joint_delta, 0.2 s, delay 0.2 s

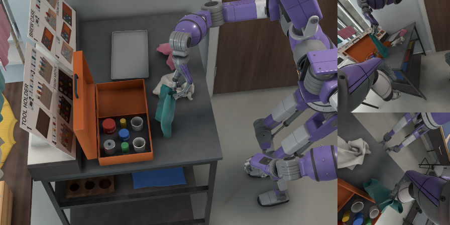R joints 99 16 -63 81 81 -89 -123, 570 32 1026, 63 32 -71, -77 19 -60, 0, tips 6 54 120, 21 44 123, 4 68 125, -12 54 121. L joints 114 115 -115 122 117 -42 -66, 283 368 902, 6 -7 -100, -64 77 -9, 30, tips 15 -24 125, 21 -69 125, 4 -69 125, -12 -70 122. Torso joints 447. Base. Camera 709 1197 2507, -6 -58 -81, -99 13 -2

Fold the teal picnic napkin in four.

R456542474649464528641500t512517492i498488494m500494498r500500500 L500501502501500499501500t500500500i500500500m500500500r500500500 B500500500
